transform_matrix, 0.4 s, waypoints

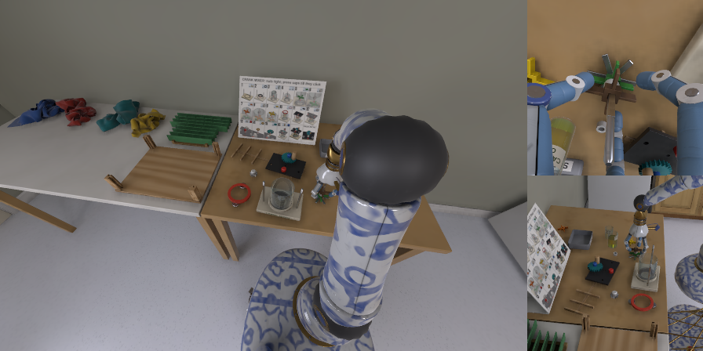R 431 -27 52, 0 0 -100, 30 95 0, 52, tips 0 -34 147, 30 17 147, -30 18 147. Base. Camera 16 159 624, 63 7 -77, 11 -99 0
matrix: -0.954 0.300 0.005 0.431 0.300 0.954 0.001 -0.027 -0.004 0.002 -1.000 0.052; gripper: 0.052; thumb: 0.000 -0.034 0.147; index: 0.030 0.017 0.147; middle: -0.030 0.018 0.147
base: 0.000 0.000 0.000

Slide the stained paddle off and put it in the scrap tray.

matrix: -0.954 0.301 0.007 0.431 0.301 0.954 0.002 -0.026 -0.007 0.004 -1.000 0.047; gripper: 0.049; thumb: 0.000 -0.031 0.147; index: 0.028 0.016 0.147; middle: -0.028 0.016 0.147
